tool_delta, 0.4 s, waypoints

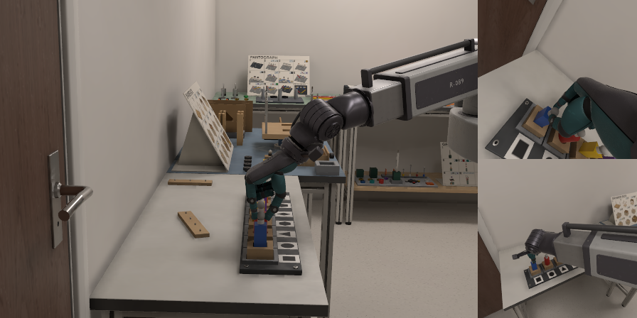R 55 395 1255, -2 100 1, -100 -2 3, 0, tips 16 37 121, 16 63 122, 7 33 72, -8 29 65, -17 31 58. Base. Camera 504, 0 22 98, 100 -2 0

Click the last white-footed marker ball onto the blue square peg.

R500499509500500500501t505533482i507464484m500500498r500500498l501500500 B500500500
